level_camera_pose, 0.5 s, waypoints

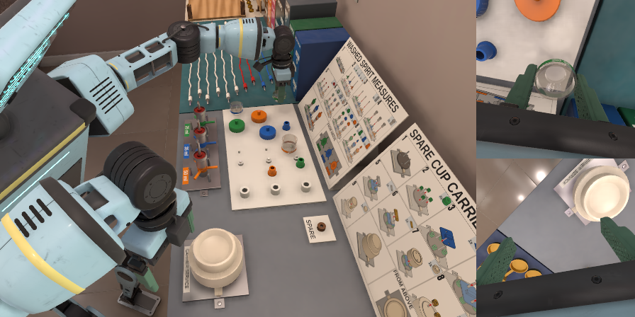R -138 518 278, 0 100 0, 41 0 91, 110. L 123 686 990, 0 100 0, -9 -1 100, 48. Base. Camera 755, -3 71 70, 100 4 0
R465629320500600500541500591110 L531671497500600500491499600048 B500500500

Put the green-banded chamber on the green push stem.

L487654482500600500491500600040
